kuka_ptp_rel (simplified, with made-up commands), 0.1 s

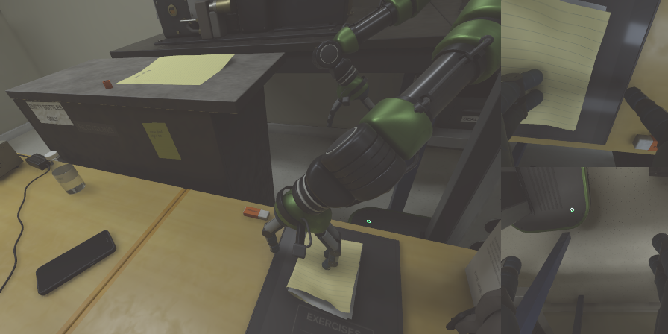R joints -30 0 66 21 -107 33, 275 -68 795, -11 -8 -99, 99 -5 -10, 126, tips 0 -75 146, 12 74 147, -12 74 147. L joints 55 -9 76 44 -47 105, 321 459 795, 3 0 -100, 100 9 3, 82, tips 0 50 146, 12 -49 146, -12 -50 147. Torso joints 818. Camera 252 729 1219, 38 -70 -60, -91 -38 -13

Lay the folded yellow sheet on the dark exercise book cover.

L: PTP_REL {A1 1.17, A2 -0.55, A3 0.70, A4 1.45, A5 -0.92, A6 -1.56}
L: GRIP(71.7)
L: SET_thumb({thumb_x 0.0, thumb_y -1.0, thumb_z 0.0})
L: SET_index({index_x 0.0, index_y 1.2, index_z 0.0})
L: SET_middle({middle_x 0.0, middle_y 4.5, middle_z 0.0})
